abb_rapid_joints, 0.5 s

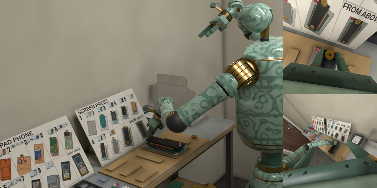R joints 105 39 -50 126 -116 92 24, 368 -36 1406, 47 68 -56, 74 -65 -17, 110. L joints 49 38 -63 94 54 -83 -96, 556 221 921, 52 3 -85, 11 -99 3, 39. Torso joints 416. Base. Camera -635 1601 1705, 64 -71 -29, -76 -64 -8
T_ROB_R: MoveAbsJ [105.0,38.6,-50.4,125.8,-116.3,91.8,24.3], vmax, fine, tool0;
T_ROB_R: g_MoveTo 110.0;
T_ROB_L: MoveAbsJ [48.6,37.9,-62.5,94.5,53.9,-83.0,-96.4], vmax, fine, tool0;
T_ROB_L: g_MoveTo 39.1;
Set_torso [416.2];
Set_base [0.0,0.0,0.0];

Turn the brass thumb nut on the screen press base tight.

T_ROB_L: MoveAbsJ [55.5,31.1,-60.6,80.1,77.2,-98.2,-93.0], vmax, fine, tool0;
Set_base [0.1,-0.2,0.0];
